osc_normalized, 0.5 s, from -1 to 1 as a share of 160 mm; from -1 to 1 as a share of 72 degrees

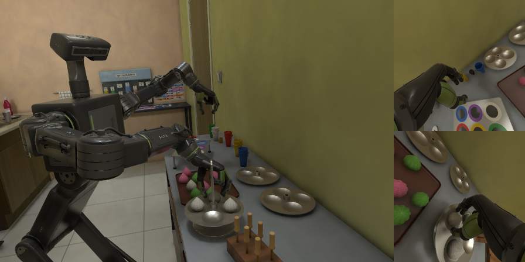R 512 -76 80, 10 -26 -96, 94 35 0, 43, tips 15 18 125, 23 76 126, 6 75 125, -10 40 66, -21 39 59. L 423 354 268, 0 -1 -100, -94 -33 0, 35, tips 15 -22 124, 24 -71 125, 6 -72 126, -10 -41 66, -21 -39 59. Base. Camera 645 -784 479, -23 94 -25, 97 22 -7

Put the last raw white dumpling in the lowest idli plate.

[-0.206, 0.258, 0.194, 0.057, 0.033, 0.113, -0.04, -0.001, -0.029, 0.000, 0.000, 0.018, 0.000, 0.000, 0.025, 0.000, 0.000, 0.000, 0.000, 0.000, 0.000, 0.000, -0.002, -0.001, 0.001, 0.000, 0.000, 0.000, 0.28, 0.000, 0.000, 0.000, 0.000, 0.000, 0.000, 0.000, 0.000, 0.000, 0.000, 0.000, 0.000, 0.000, 0.000, 0.000, 0.000, 0.000, 0.000]
